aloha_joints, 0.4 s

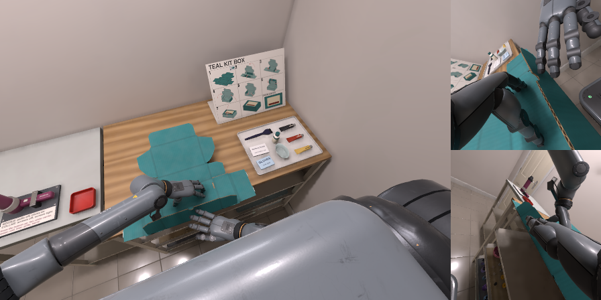R joints -31 34 -52 107 -26 -11 25, 238 -32 864, 17 18 -97, 66 71 25, 28, tips 58 103 74, 33 142 97, 6 152 101, -22 142 99. L joints 29 42 -74 99 64 -35 -36, 399 25 866, 2 -2 -100, -2 100 -2, 96, tips 17 13 122, 29 -105 124, 6 -109 124, -18 -107 121. Torso joints 871. Base. Camera 113 -25 1612, 51 -20 -84, -36 -93 0
[0.512, 0.733, -1.285, 1.736, 1.112, -0.611, -0.628, 1.00, 0.017, 0.013, 0.122, 0.029, -0.105, 0.124, 0.006, -0.109, 0.124, -0.018, -0.107, 0.121, -0.545, 0.600, -0.913, 1.874, -0.462, -0.192, 0.435, 0.29, 0.058, 0.103, 0.074, 0.033, 0.142, 0.097, 0.006, 0.152, 0.101, -0.022, 0.142, 0.099, 0.871, 0.000, 0.000, 0.000]

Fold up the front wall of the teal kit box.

[0.516, 0.719, -1.295, 1.718, 1.101, -0.630, -0.615, 1.00, 0.018, 0.014, 0.122, 0.029, -0.106, 0.123, 0.006, -0.107, 0.125, -0.018, -0.107, 0.121, -0.451, 0.576, -0.935, 1.843, -0.401, -0.294, 0.463, 0.29, 0.058, 0.103, 0.074, 0.033, 0.142, 0.096, 0.006, 0.152, 0.101, -0.023, 0.148, 0.091, 0.870, 0.000, 0.000, 0.000]
